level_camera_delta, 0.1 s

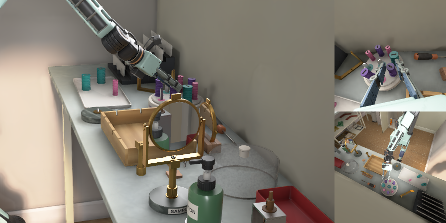R 36 563 1782, 64 62 46, 58 0 -81, 34. Base. Camera 678, 1 35 94, 100 -3 0

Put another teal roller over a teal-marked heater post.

R496467503500498500500 B500500500
